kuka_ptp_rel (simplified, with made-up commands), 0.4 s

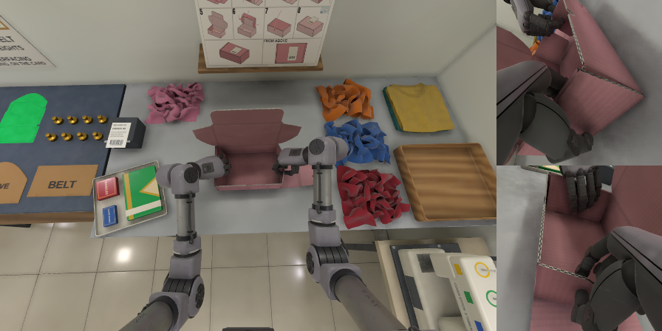R joints 17 -2 94 40 -102 -51, 467 -130 843, -22 13 -97, 38 92 4, 0, tips 13 38 108, 21 50 109, 5 46 61, -12 43 56, -28 39 49. L joints 3 -9 106 29 -82 -86, 484 118 830, 40 -1 -92, -16 98 -8, 28, tips 14 -30 123, 23 -73 125, 5 -73 125, -13 -73 122, -33 -70 110. Torso joints 483. Base. Head 0 69. Camera 217 -1 1571, 36 0 -93, 0 -100 0

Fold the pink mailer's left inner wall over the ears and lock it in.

R: PTP_REL {A1 -0.04, A2 0.01, A3 0.05, A4 0.01, A5 -0.02, A6 0.02}
L: PTP_REL {A1 8.63, A2 2.02, A3 -9.54, A4 2.45, A5 -10.73, A6 10.80}
L: GRIP(28.3)
L: SET_little({little_x -0.2, little_y -1.0, little_z 0.0})
